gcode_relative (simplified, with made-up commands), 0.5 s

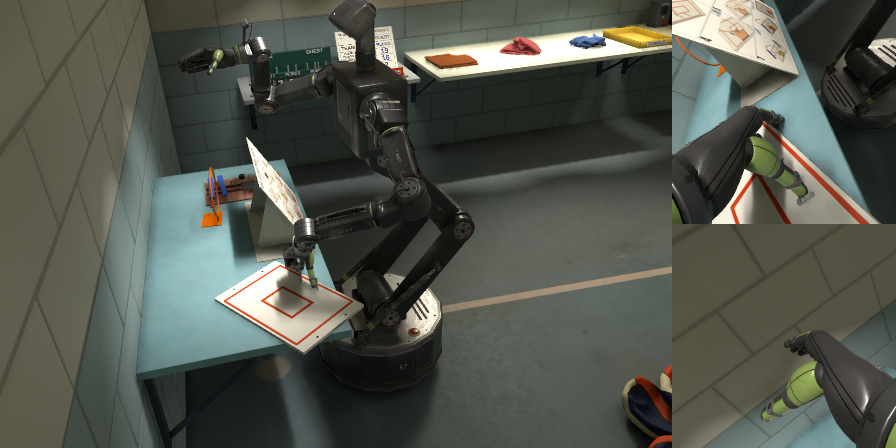R 539 -156 1254, 74 62 -27, 67 -73 17, 96, tips 15 -12 123, 21 106 124, 4 106 125, -13 107 122, -28 104 102. L 343 341 725, -1 9 -100, -15 98 9, 96, tips 16 13 121, 24 -106 124, 7 -106 125, -10 -40 66, -21 -39 59. Base. Camera 586 1723 1724, -21 -84 -51, -96 28 -6

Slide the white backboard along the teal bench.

T1 G91 G1 X0.2 Y0.4 Z-0.1
T2 G91 G1 X-3.4 Y-0.6 Z45.7 A-0.2 B0.0 C-0.4 S96.0
T2 M100 (thumb) -1.4 -0.2 -0.2
